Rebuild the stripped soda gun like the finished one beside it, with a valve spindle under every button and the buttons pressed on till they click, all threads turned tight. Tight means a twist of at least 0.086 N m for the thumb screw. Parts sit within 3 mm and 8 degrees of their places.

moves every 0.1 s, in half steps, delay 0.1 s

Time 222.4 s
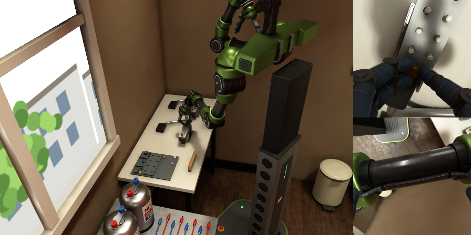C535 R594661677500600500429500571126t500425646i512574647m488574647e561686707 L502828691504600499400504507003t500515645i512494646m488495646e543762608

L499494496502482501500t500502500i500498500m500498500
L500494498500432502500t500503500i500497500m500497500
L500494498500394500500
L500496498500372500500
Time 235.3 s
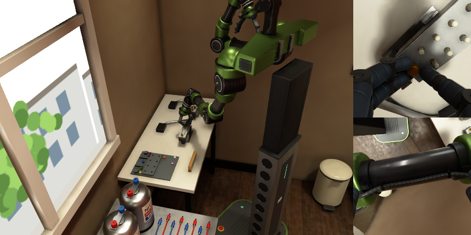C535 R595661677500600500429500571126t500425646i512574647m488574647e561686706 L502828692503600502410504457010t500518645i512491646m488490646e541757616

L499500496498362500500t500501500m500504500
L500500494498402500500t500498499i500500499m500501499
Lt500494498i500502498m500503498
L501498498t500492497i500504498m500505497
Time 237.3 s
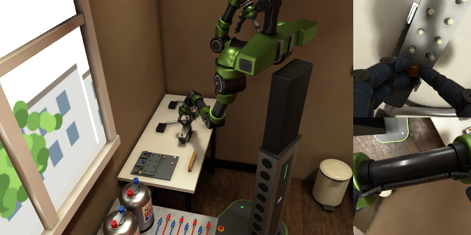C535 R595660677500600500429500571126t500425646i512574647m488574647e561686707 L501828691503600501401503485011t500518645i512491646m488490646e543761610

L500500498499356502500t500497500i500503500m500503500
L500500498498356500500t500496501i500503501m500504501
L499500496498364500500t500501501i500503501
L500500494498402500500t500499500i500499500m500500499
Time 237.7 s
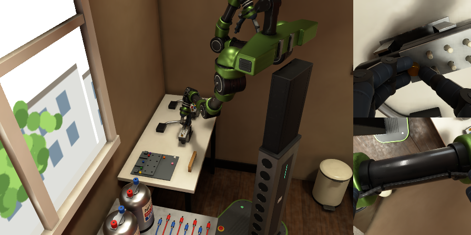C535 R595661677500600500429500571126t500425646i512574647m488574647e561686706 L501828692502600503435504424007t500516645i512492646m488492647e538752623

Lt500496498i500502498m500502498
L501498498t500492496i500505497m500504497
L501498498500502500500t500493497i500504498
L502496500500546500500t500495498
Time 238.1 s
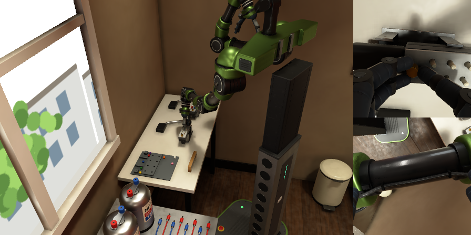C535 R595661677500600500429500571126t500425646i512574647m488574647e561686706 L501828691500600503472503404005t500515645i512493646m488492646e534747629

L502496500500590500500
L501496498500624500500m500504499
L501496498500640500500t500493498i500504499
L501496496500644502500t500492497i500505498m500504499
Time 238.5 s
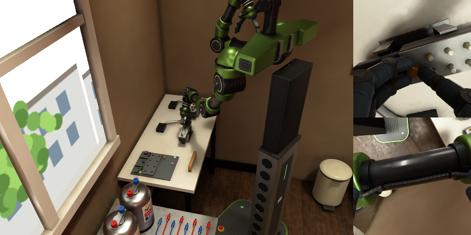C535 R595660677500600500429500571126t500425646i512574647m488574647e561685706 L502828692503600502430503428005t500515645i512493646m488494646e538751624

L501498496500644502500t500491497i500505498m500505498
L501496496500636502500
L501496496500620502500
L501496498503584503500
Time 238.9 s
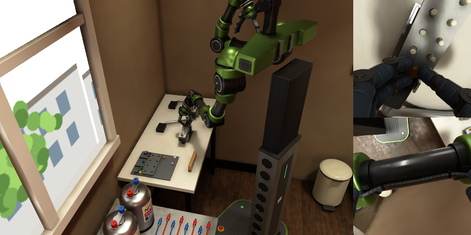C535 R594660677500600500429500571126t500425646i512574647m488574647e561686707 L501828691504600499400504499004t500515645i512494645m488494646e543760611

hold
hold
hold
L501496498500502500500t500494498i500502499m500502499
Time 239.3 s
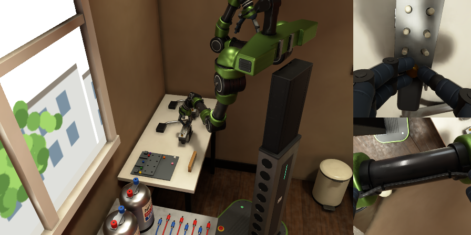C535 R595660677500600500429500571126t500425646i512574647m488574647e561686707 L501828691502600499404502526004t500515645i512494645m488494646e544764605

Li500503499m500503499
Li500502499
Lm500503499
Lt500497499i500501499m500502499
L501496498t500501500i500501500m500500499
L500494498500480500500t500502500i500499500m500498500
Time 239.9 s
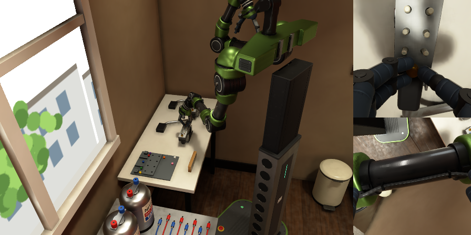C535 R594661677500600500429500571126t500425646i512574647m488574647e561686706 L501828691502600499404502527005t500515645i512494646m488493646e544764605

L500492498500444500500t500503500i500497500m500497500
L500494498500408500500
L500496498500380500500
L500498498500366500500t500499500m500499500
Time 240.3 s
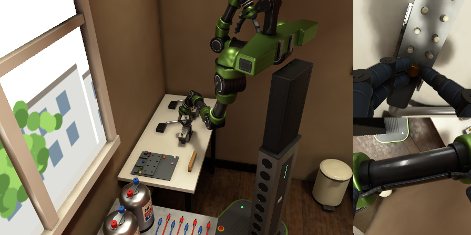C535 R595660677500600500429500571126t500425646i512574647m488574647e561686706 L501828691503600500400503494010t500518645i512491646m488490646e543762608

L500498498499358502500t500497500i500499500
L500500498499356502500t500496500i500503501m500504500
L499500496498356500500t500496500i500503501
L500500494498382500500t500501500m500505500
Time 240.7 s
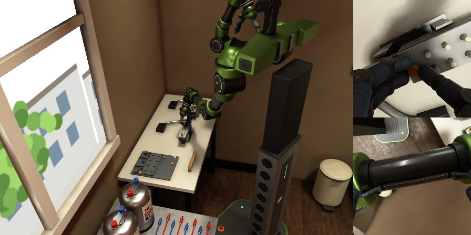C535 R595661677500600500429500571126t500425646i512574647m488574647e561686706 L501828692502600503428504431009t500516645i512491646m488490646e539754621

L501500496498426500500t500499500i500500499m500500499
L501498498498466500500t500495498i500503498m500502498
Lt500492497i500505498m500505498
L502496500500522500500t500494498i500504499
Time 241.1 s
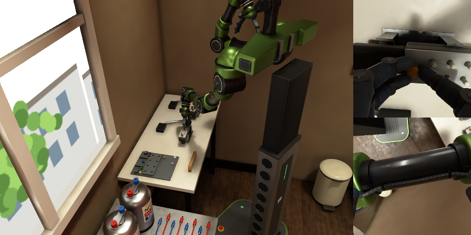C535 R595661677500600500429500571126t500425646i512574647m488574647e561685706 L501828692500600503471503404006t500516645i512492646m488492646e534747629

L502496500500568500500
L502498500502610500500m500504498
L503498497500634500500t500493497i500504498
L503498495500644502500t500492497m500504498
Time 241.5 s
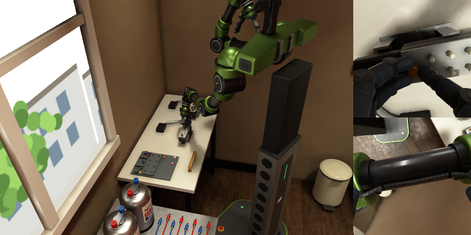C535 R595660677500600500429500571126t500425646i512574647m488574647e561685706 L501828692502600502438503422004t500515645i512494646m488494646e537750625

L501498496500646502500t500491496i500505498
L501496496500642502500
L501496496500632502500
L501496496500602502500t500496499i500502499m500502499
